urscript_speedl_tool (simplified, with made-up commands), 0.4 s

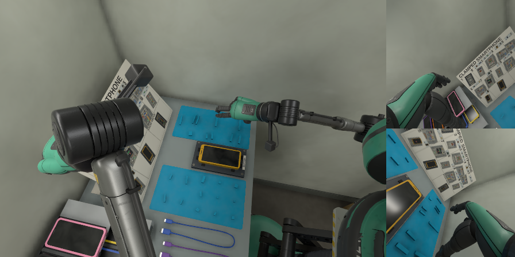R 143 634 465, -8 87 48, -96 -20 19, 96, tips 15 -12 123, 24 105 125, 7 106 126, -10 40 66, -22 39 60. L -181 363 162, 0 100 0, 94 0 -35, 96, tips 15 12 123, 21 -106 124, 4 -106 125, -13 -107 122, -28 -104 102. Base. Camera 1617, -1 84 55, 100 1 0

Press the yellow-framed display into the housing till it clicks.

halt
